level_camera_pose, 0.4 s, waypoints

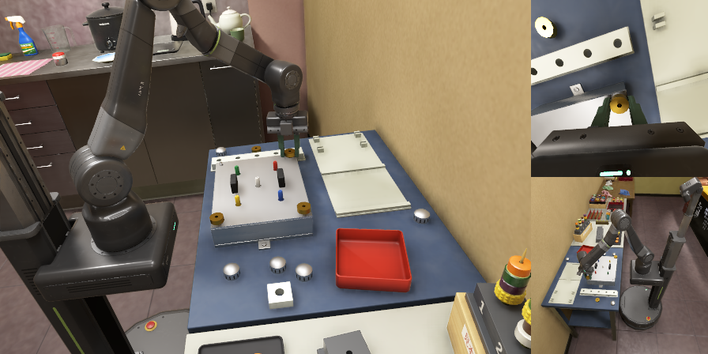R 18 534 943, 0 100 0, 99 0 -13, 31. Base. Camera 608, -5 54 84, 100 10 0
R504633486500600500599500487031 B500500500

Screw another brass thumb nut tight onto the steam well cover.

R505633486500600500573500432041
